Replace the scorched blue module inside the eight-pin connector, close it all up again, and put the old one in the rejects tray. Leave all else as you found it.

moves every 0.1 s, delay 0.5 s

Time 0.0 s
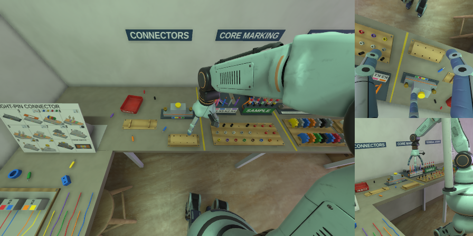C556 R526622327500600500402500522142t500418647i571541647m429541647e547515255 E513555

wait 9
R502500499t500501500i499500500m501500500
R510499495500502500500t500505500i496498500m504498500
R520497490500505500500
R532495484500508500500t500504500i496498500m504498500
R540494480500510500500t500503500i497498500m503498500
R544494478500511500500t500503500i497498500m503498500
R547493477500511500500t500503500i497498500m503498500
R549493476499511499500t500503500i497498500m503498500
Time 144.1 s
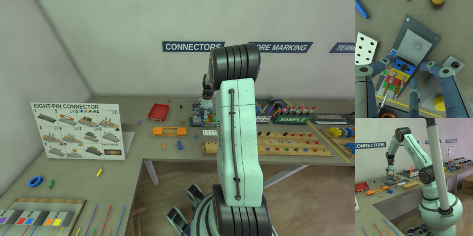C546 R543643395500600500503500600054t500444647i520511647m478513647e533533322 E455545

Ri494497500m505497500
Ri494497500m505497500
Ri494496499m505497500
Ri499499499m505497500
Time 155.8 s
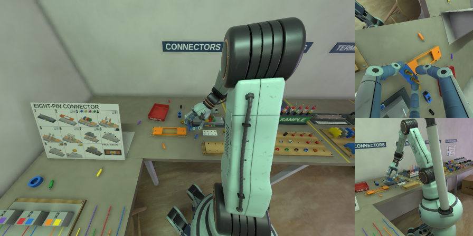C546 R516627361442580485445475580033t500469646i511506641m475518646e533521304 E455545

R520507526499506498500
R512513516
R506517508500502500500m510483494
R502519503
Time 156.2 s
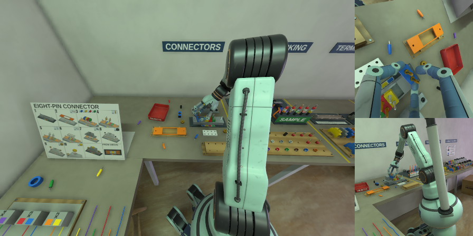C546 R533627381443581489456481588034t500469646i511506641m474517646e543530319 E455545

R500517500
R499510499
hold
hold
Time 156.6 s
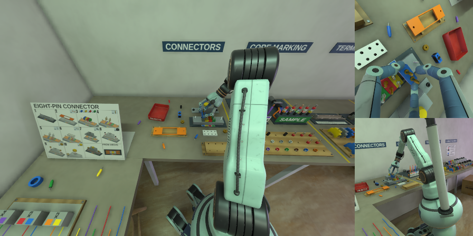C546 R539631389443582491460483590034t500469646i511506641m474517646e546535325 E455545

hold
R502501501499500498500
R504502501498500497500
R503504501
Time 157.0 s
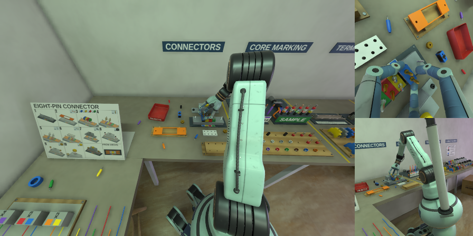C546 R539637389443582491461483591034t500469646i511506641m473516646e547538328 E455545

R501505500500501499500
R501504501502501500500
R501502501505500501500
R501502499508500503500
R501503497509500504500
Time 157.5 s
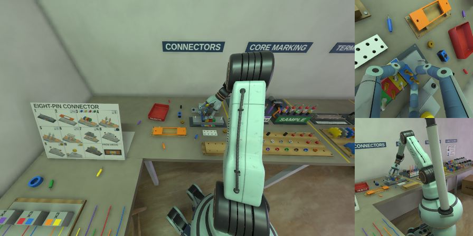C546 R540637389445583490461485591034t500469646i511506641m473516646e547539328 E455545

R501505497507500503500
R501505498504500503500t501514495m511483493
hold
hold
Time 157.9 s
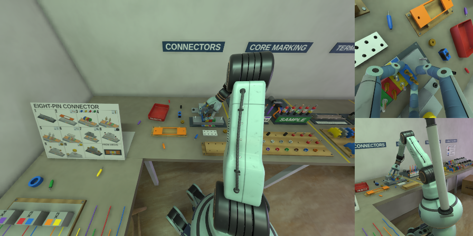C546 R540639390445583493462482591034t500469646i511506641m473516646e547539328 E455545

Rt501514495i499500499m511481493
hold
Rt500511496m511489495
R500500500t500504499m503495499
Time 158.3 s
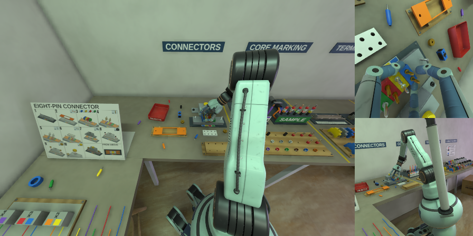C546 R540640389441580501463471588034t500469646i511506641m474516646e549537326 E455545

R500499501t500499500i502501501m499500500
R500499501t500497500i504502501m496501500
R500498500t500495500i506503502m495502500
R502491500500500498500t500490500i518510504m490504500
R504483500500499493500i518510505m493502500
R512481499499499478500t500497500i516509504m496500500
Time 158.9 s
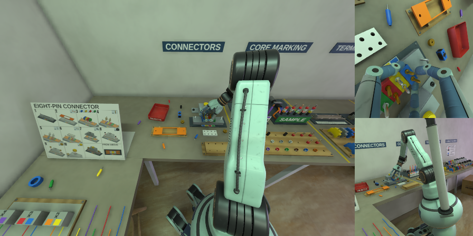C546 R540640389440580501463471588034t500469646i510506640m474518646e549537326 E455545

R521484499499499463500i509505502
R523487499500499459500i505503501
R520490500500499465500
R512494501500500479500
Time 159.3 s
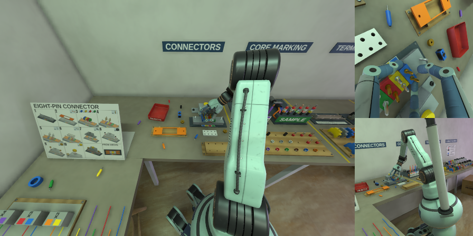C546 R541637389442582501462472588052t500461647i521512643m467520646e547535324 E455545

Ri501501500
R501500500500500498500
hold
R500501500
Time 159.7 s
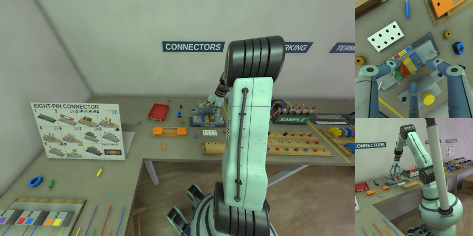C546 R551632388487599500452494588063t500460647i533519646m465520646e537527315 E455545

R499508500
R499515500
R500518500
R500516500
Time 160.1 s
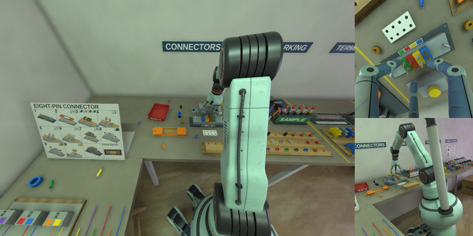C546 R553631389500600500452499588064t500460647i534520647m465520646e536527314 E455545

R500512500
R500509500
R501508500
R501509500
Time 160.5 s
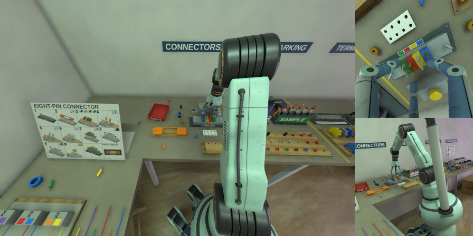C546 R553634389500600500452500588064t500460647i534520647m465520646e536528316 E455545

R501511499
R501511499i499500502
R499511500
R498511500
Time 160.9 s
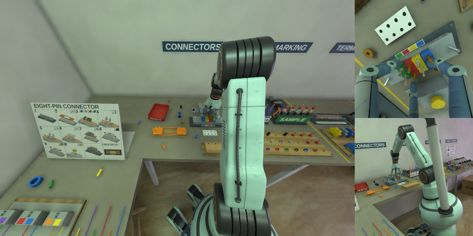C546 R553639389499600501452499588065t500460647i535520646m465520646e536529318 E455545

R497511499i502502504
R496511499i504504505
hold
Ri508506506
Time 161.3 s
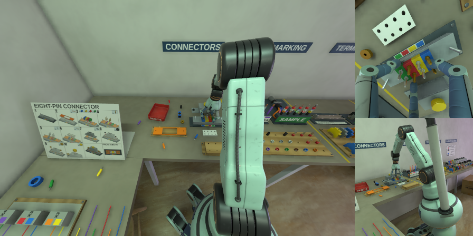C546 R553640389498600501452498588063t500460647i534519644m465520646e536530319 E455545

Ri511508506
Ri512509506
R500509499i514510506
R500501499i515511506
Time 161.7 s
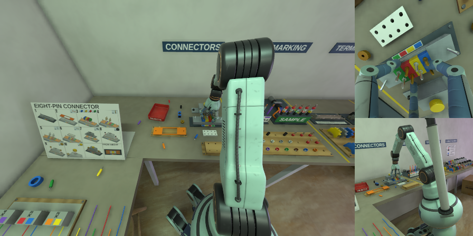C546 R551641389497600501452498588059t500460647i528516644m465520646e536530319 E455545

R499491499i516511506
R494477499499501497500i515510504
R488467497500502498500t500495500i507503499m496503500
R473474491500506499500t500487500i505502497m489507500
R458487487500510500500i502500496m490506500
